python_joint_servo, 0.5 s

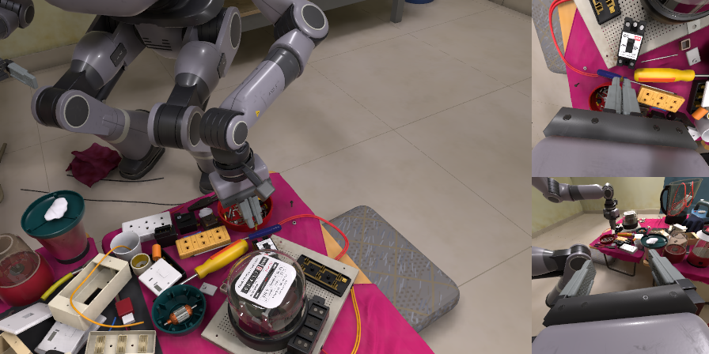R joints -17 25 -4 118 -85 64 -78, 315 -112 505, 22 95 -22, 98 -22 3, 94. L joints 12 47 -23 87 41 -88 -123, 384 441 350, -4 14 -99, 68 -72 -13, 6. Torso joints 22. Camera 886 663 948, -69 -26 -67, -31 95 -5
right.servo_j([-0.301, 0.443, -0.077, 2.053, -1.477, 1.124, -1.364])
right.gripper.move(0.094)
left.servo_j([0.215, 0.825, -0.404, 1.524, 0.720, -1.529, -2.147])
left.gripper.move(0.006)
torso.move(0.022)

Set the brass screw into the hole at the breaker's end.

left.servo_j([0.252, 0.809, -0.417, 1.451, 0.712, -1.496, -2.191])
left.gripper.move(0.007)
